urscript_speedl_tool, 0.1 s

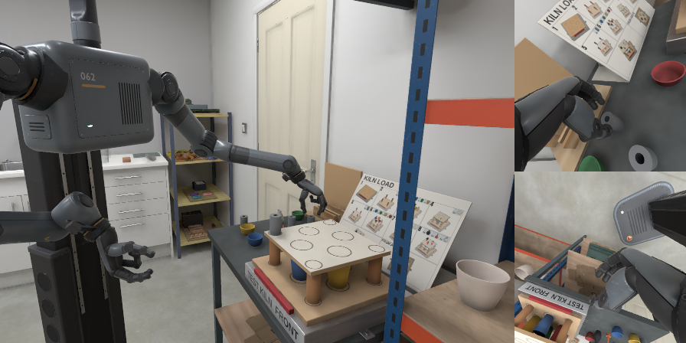R -281 387 684, 98 21 5, -21 98 -3, 38, tips 17 20 123, 26 74 125, 6 74 125, -13 40 66. L 226 419 1169, 1 100 0, -97 1 26, 42, tips 17 -18 124, 26 -76 124, 6 -77 125, -13 -41 66. Base. Camera 498, 0 21 98, 100 0 0

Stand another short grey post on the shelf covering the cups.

speedl(in_tool([0.000, 0.000, 0.000, 0.00, 0.00, 0.00]), a=5) # right
rq_move(155) # right
set_thumb([0.000, 0.000, 0.000]) # right
set_index([0.000, 0.000, 0.000]) # right
set_middle([0.000, 0.000, 0.000]) # right
set_ring([0.000, 0.000, 0.000]) # right
speedl(in_tool([0.007, 0.012, 0.080, 0.00, 0.00, 0.00]), a=5) # left
rq_move(143) # left
set_thumb([0.000, 0.000, 0.000]) # left
set_index([0.000, 0.000, 0.000]) # left
set_middle([0.000, 0.000, 0.000]) # left
set_ring([0.000, 0.000, 0.000]) # left
set_base([0.000, 0.000, 0.00])
